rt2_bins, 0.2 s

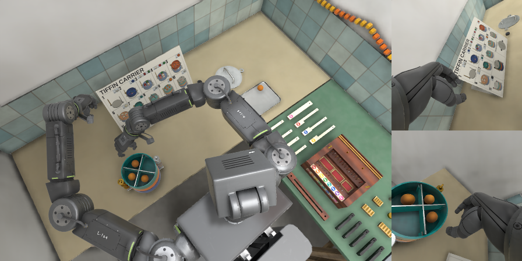R 490 125 996, 0 0 -100, 8 100 0, 23, tips 13 15 104, 13 64 105, 5 37 62, -8 34 55, -18 33 50. L 653 140 1132, 0 0 -100, -70 71 0, 24, tips 13 -21 104, 17 -57 105, 4 -58 105, -10 -58 102, -23 -60 92. Base. Camera 67 117 2026, 29 -24 -93, -63 -77 0

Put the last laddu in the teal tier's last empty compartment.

0 128 128 128 128 128 128 184 128 128 128 128 128 128 128 128 128 128 128 128 128 128 128 128 128 128 128 128 128 178 128 128 128 128 128 128 128 128 128 128 128 128 128 128 128 163 114 134
